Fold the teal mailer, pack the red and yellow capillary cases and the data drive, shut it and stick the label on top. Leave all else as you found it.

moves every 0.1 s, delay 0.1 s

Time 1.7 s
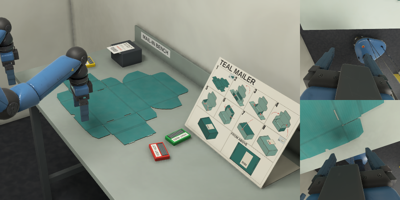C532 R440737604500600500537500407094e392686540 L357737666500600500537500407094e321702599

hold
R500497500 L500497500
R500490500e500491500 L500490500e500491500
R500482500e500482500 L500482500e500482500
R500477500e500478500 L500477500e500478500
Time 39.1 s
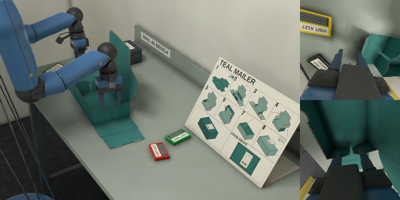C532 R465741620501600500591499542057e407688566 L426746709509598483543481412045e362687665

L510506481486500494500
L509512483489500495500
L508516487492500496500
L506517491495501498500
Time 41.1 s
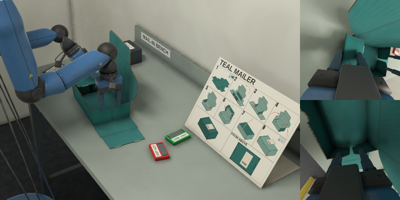C532 R465741620501600500591499542057e407688566 L445741674557582495541466415047e337688649

L508505490517499503500
L506509496515500504500
L504513499513500505500
R498512498 L502515500512500506500
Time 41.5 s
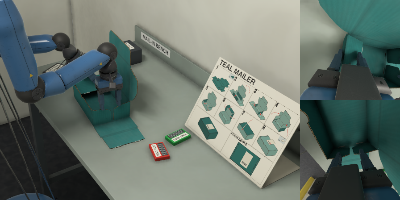C532 R465741620501600500591499542057e407688566 L447744671553583515543489410046e337688652

R498509498 L500516502509500505500
R498506498 L500517506505500503500
L502516511
R499506499 L504513514501500500500
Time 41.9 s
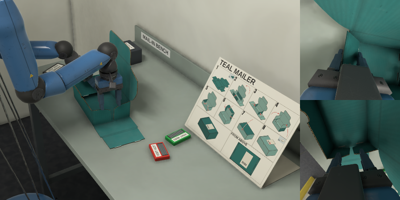C532 R465741620500600500591500542058e407688566 L447750673549584523543499410046e339688653

L504508510
hold
hold
hold
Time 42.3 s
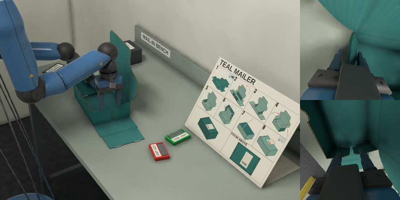C532 R465741620500600500591500542059e407688566 L448752676550584523543499410047e341688652

L500501502501500501460
L500501502501500501460
L501501501500500500460
L501501502500500500460
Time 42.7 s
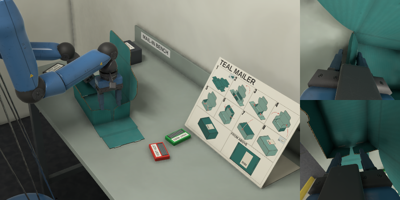C532 R465741620500600500591500542060e407688566 L448752676549584523543499410031e341688652

L500500502501499500469
hold
hold
hold
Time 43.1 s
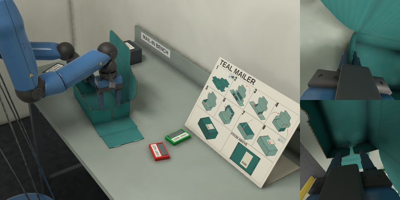C532 R465741620500600500591500542058e407688566 L447752677549584523544499410015e341688652

hold
hold
hold
L502501498500500500506
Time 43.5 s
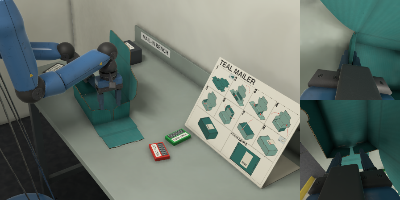C532 R465741620500600500591500542058e407688566 L447752677549584524544500410014e341688652

L502504498
L502508499
L502512499
L501515499
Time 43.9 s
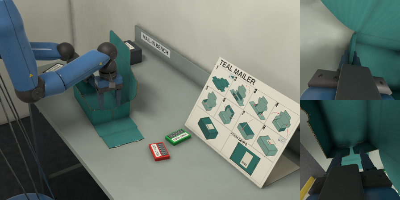C532 R465741620500600500591499542058e407688566 L447753677550584524544500410015e341688652

L501517499500500501506
L501519499
L502519499
L502520499
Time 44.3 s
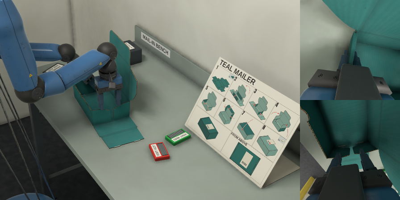C532 R465741620500600500591499542058e407688566 L447755677548585524544500410016e342688653

hold
hold
L502512500501501498505
L502506500
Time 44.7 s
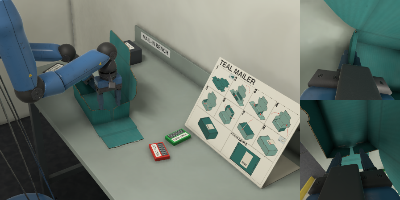C532 R465741620500600500591500542058e407688566 L447755677547585523544500410015e343688653

L502502500
R501506499 L503498500
L503498499
L503499499501500497505
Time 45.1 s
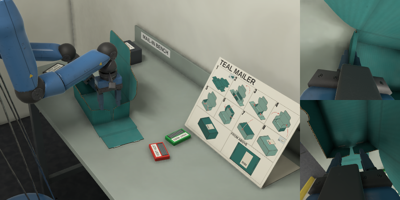C532 R465741620500600500591500542058e407688565 L447755677547585523543500410014e342689653

L502499499501500498505
L502500499
L502504499501500498505
L502509499
L502513499
L502517499
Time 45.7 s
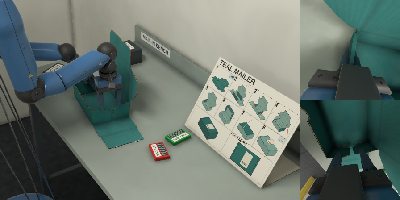C532 R465741620501600500591499542058e407688566 L447754677547585523543500410013e342688653

L502519499
L501519499
L501519500
hold
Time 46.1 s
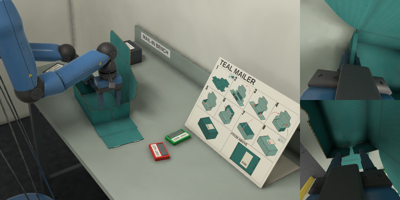C532 R465741620501600500591499542058e407688566 L447755677548585523543500410014e343688653

hold
hold
hold
R501505500499501501488 L502517500
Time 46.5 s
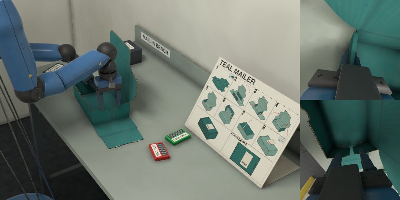C532 R465741620501600500591499542058e407688566 L447755677548585523543500410014e343688653

R501498499 L502511500
R502491497500502501500 L502505500
R506488492501508500500 L502503499
R508491484500514500500
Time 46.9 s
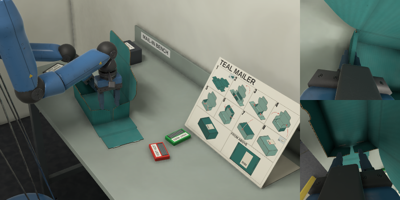C532 R465739619500600500591500541046e407688565 L447755677547585523543500410014e342689652

R509495480500517500500 L501503500
R509497479500518500500
R509499480500518500500
R509500480499518500500
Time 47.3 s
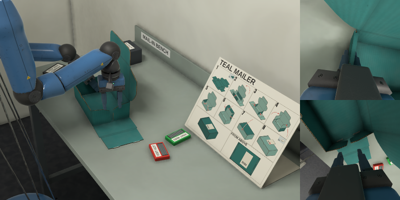C532 R469736610500600500599500514046e405688563 L448755676547585522543500410014e343688653

R509500480499518500500 L500504501
R509500480500518500500
R509502481500518500500
R510504482499518500500
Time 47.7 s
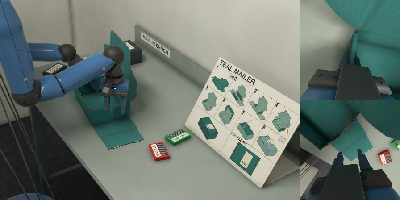C532 R472736602500600500599500490046e405688561 L448755676547585522543500410014e342688653

R511506482499518500500
R511508483500518500500
R511510484500518500500
R512512485500518500500
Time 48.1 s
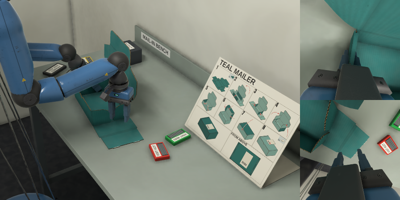C532 R477739593499600500591501459046e405688560 L448755676547585522543500410014e342688653

R512513485500518499500
R511513485499518500500
R511513485499517500500
R512512486500517499500
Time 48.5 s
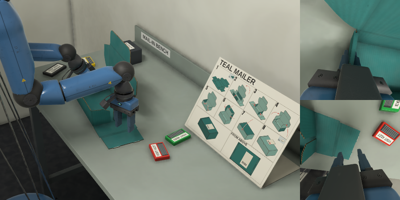C532 R481744587499600500579501439046e407688560 L448755676547585522543500410014e342688653

R512512486500518500500
R512512485500518500500
R511513485500517500500
R510515487499516500500
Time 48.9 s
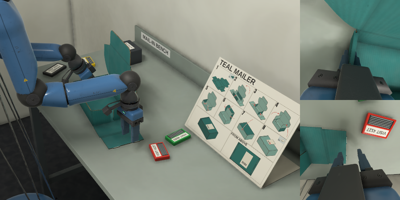C532 R487749581500600500560501420046e410688560 L448755676547585522543500410014e342688653

R508516491499512500500
R504517495500507500500
R501516499
R500512501
